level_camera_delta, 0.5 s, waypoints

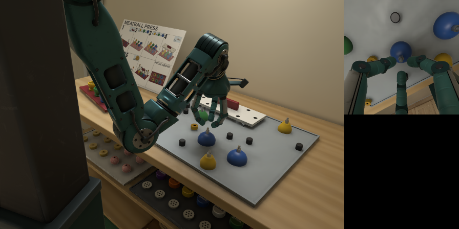R 127 382 690, 0 100 0, -37 0 -93, 23, tips 0 -20 152, 17 10 152, -17 10 153. Base. Camera 468, 2 47 88, 100 -3 0

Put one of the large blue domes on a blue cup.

R499531501500500500501t500500500i500500500m500500500 B500500500
